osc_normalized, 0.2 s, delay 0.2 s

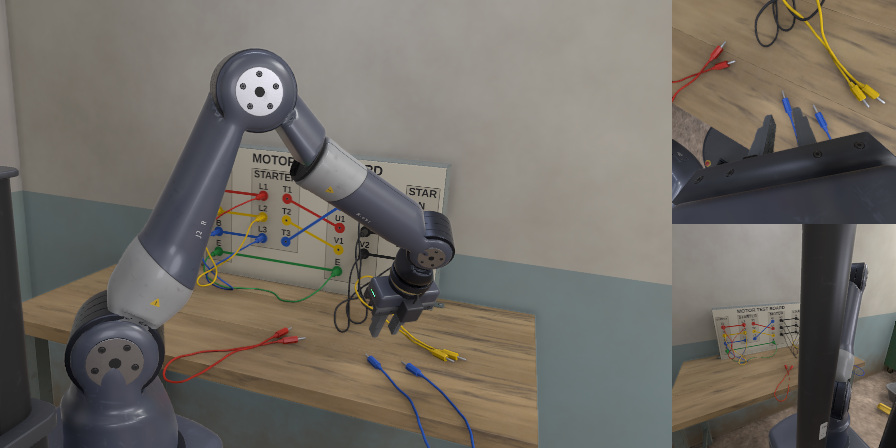R 409 -275 92, 37 33 -87, 67 -75 0, 28. Base. Camera -459 -458 503, 92 30 -25, 32 -94 5

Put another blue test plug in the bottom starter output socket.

[0.054, 0.038, -0.120, 0.000, 0.000, 0.033, 0.50, 0.000, 0.000, 0.000]
